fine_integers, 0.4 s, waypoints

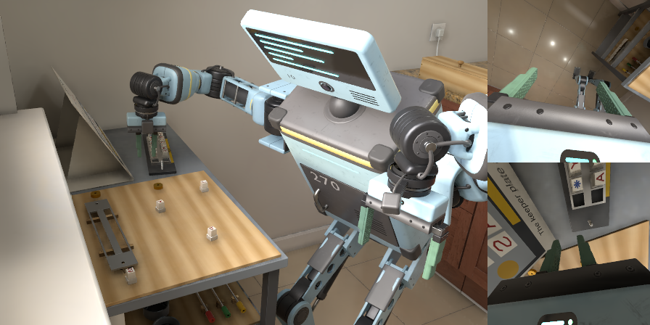R 354 -547 80, 5 -1 -100, -89 46 -5, 31. L 421 323 229, 0 0 -100, 0 -100 0, 110. Base. Camera 1056 626 697, -62 -65 -43, -74 68 3
35369,-54663,7972,-16174,26517,-595,3097,42060,32287,22886,-31408,-21,-6,11000,0,0,0

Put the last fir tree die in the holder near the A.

49658,-51352,8069,-16381,25857,-1312,3097,42051,32309,22899,-31415,-21,-10,11000,-2,3,-2
